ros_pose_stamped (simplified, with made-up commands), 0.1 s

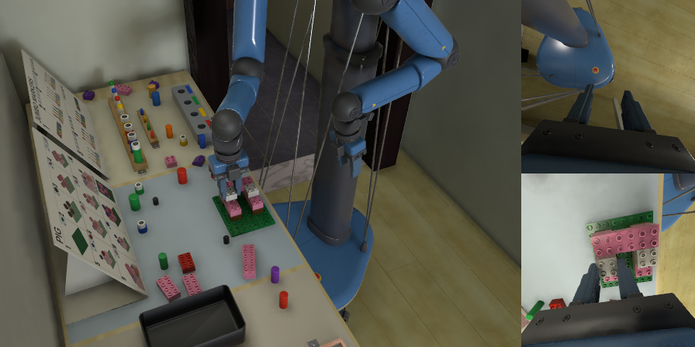R 392 85 80, 0 0 -100, -97 26 0, 30. L 73 216 88, -19 2 -98, 9 100 0, 46. Base. Camera 958 942 1056, -46 -59 -67, -79 61 0
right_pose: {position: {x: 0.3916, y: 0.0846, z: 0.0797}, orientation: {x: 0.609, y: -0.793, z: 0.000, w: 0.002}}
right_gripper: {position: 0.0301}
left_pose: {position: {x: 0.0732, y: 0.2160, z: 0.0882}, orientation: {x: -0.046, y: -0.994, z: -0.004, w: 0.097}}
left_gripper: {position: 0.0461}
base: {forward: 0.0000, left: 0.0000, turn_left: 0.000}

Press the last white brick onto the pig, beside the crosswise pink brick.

right_pose: {position: {x: 0.3916, y: 0.0847, z: 0.0734}, orientation: {x: 0.609, y: -0.794, z: 0.000, w: 0.001}}
right_gripper: {position: 0.0002}
left_pose: {position: {x: 0.0731, y: 0.2158, z: 0.0882}, orientation: {x: -0.046, y: -0.994, z: -0.005, w: 0.097}}
base: {forward: -0.0001, left: -0.0001, turn_left: 0.000}
